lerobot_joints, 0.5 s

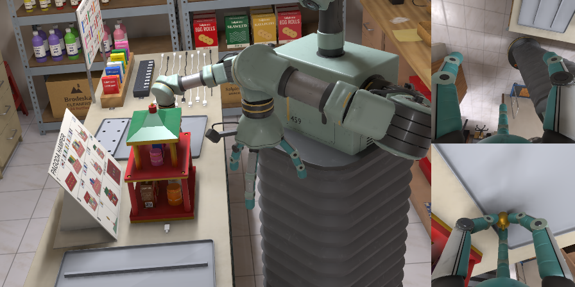R joints 126 130 -127 73 -136 90 -62, 40 -729 34, 0 0 -100, -98 20 0, 20, tips 0 -18 146, 16 9 146, -16 9 146. L joints 116 37 -85 106 -111 130 -63, 424 162 464, 0 0 -100, 0 -100 0, 142, tips 0 82 147, 71 -41 147, -71 -41 147. Torso joints 504. Base. Camera 1120 918 1124, -54 -69 -49, -76 65 -8
{"right_j1.pos": 125.6, "right_j2.pos": 129.9, "right_j3.pos": -127.3, "right_j4.pos": 73.4, "right_j5.pos": -135.9, "right_j6.pos": 90.5, "right_j7.pos": -62.0, "right_grip.pos": 14, "right_thumb_x.pos": 0.0, "right_thumb_y.pos": -18.0, "right_thumb_z.pos": 146.0, "right_index_x.pos": 15.8, "right_index_y.pos": 8.9, "right_index_z.pos": 146.2, "right_middle_x.pos": -15.7, "right_middle_y.pos": 9.1, "right_middle_z.pos": 146.2, "left_j1.pos": 115.9, "left_j2.pos": 37.0, "left_j3.pos": -85.1, "left_j4.pos": 106.2, "left_j5.pos": -110.6, "left_j6.pos": 129.5, "left_j7.pos": -63.5, "left_grip.pos": 100, "left_thumb_x.pos": 0.0, "left_thumb_y.pos": 82.0, "left_thumb_z.pos": 146.6, "left_index_x.pos": 71.1, "left_index_y.pos": -41.0, "left_index_z.pos": 146.5, "left_middle_x.pos": -71.1, "left_middle_y.pos": -41.0, "left_middle_z.pos": 146.5, "t1.pos": 503.5, "forward.pos": 0.0, "left.pos": 0.0, "turn_left.pos": 0.0}

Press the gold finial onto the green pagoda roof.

{"right_j1.pos": 121.6, "right_j2.pos": 129.7, "right_j3.pos": -122.4, "right_j4.pos": 77.2, "right_j5.pos": -136.1, "right_j6.pos": 94.4, "right_j7.pos": -61.9, "right_grip.pos": 2, "right_thumb_x.pos": 0.0, "right_thumb_y.pos": 6.1, "right_thumb_z.pos": 132.3, "right_index_x.pos": -15.8, "right_index_y.pos": -8.6, "right_index_z.pos": 122.4, "right_middle_x.pos": 15.0, "right_middle_y.pos": -8.3, "right_middle_z.pos": 123.6, "left_j1.pos": 115.9, "left_j2.pos": 37.1, "left_j3.pos": -85.1, "left_j4.pos": 106.3, "left_j5.pos": -110.6, "left_j6.pos": 129.5, "left_j7.pos": -63.5, "left_grip.pos": 100, "left_thumb_x.pos": 0.0, "left_thumb_y.pos": 82.0, "left_thumb_z.pos": 146.6, "left_index_x.pos": 71.1, "left_index_y.pos": -41.0, "left_index_z.pos": 146.5, "left_middle_x.pos": -71.1, "left_middle_y.pos": -41.0, "left_middle_z.pos": 146.5, "t1.pos": 503.6, "forward.pos": 0.1, "left.pos": 0.1, "turn_left.pos": 0.0}
